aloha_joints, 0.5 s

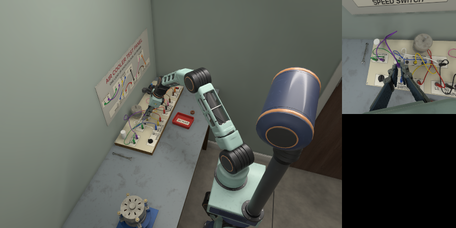R joints 40 49 1 82 34 41 -83, 593 -328 158, 41 15 -90, 32 -95 -1, 11. Torso joints 428. Base. Camera 94 608 1245, 23 -65 -72, -95 -32 -2
[0.694, 0.854, 0.010, 1.430, 0.593, 0.707, -1.441, 0.08, 0.428, 0.000, 0.000, 0.000]

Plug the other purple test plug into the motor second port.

[0.918, 1.093, 0.224, 1.286, 0.713, 0.681, -1.789, 0.00, 0.428, 0.000, 0.000, 0.000]
